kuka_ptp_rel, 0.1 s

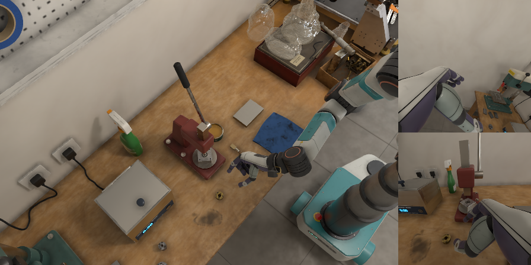R joints -20 17 5 123 -31 -77 122, 368 -408 89, 66 -13 -74, -19 -98 1, 24, tips 15 18 122, 15 78 123, 7 36 87, -8 31 78, -18 32 70. L joints 69 28 -28 116 49 -90 94, 555 45 569, 27 -79 -55, -95 -33 0, 93, tips 15 10 122, 21 -103 119, 4 -105 123, -13 -106 119, -28 -101 98. Torso joints 449. Camera 704 -204 1136, -32 -35 -88, -68 73 -4

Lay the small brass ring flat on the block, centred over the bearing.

R: PTP_REL {A1 0.54, A2 -0.07, A3 -0.14, A4 -0.96, A5 -0.12, A6 0.42, A7 0.17}
R: GRIP(24.7)
